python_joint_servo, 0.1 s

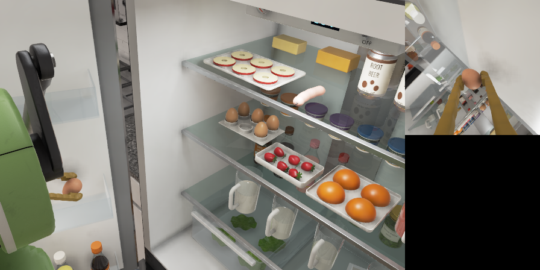R joints -39 -11 132 -52 74 -59, 497 119 88, 69 -41 -60, 72 43 54, 41. Torso joints 333. Camera -198 -236 719, 84 2 -54, 5 -100 4
arm.servo_j([-0.689, -0.191, 2.296, -0.912, 1.286, -1.036])
arm.gripper.move(0.041)
torso.move(0.333)

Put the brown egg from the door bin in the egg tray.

arm.servo_j([-0.690, -0.215, 2.291, -0.938, 1.253, -1.001])
arm.gripper.move(0.037)
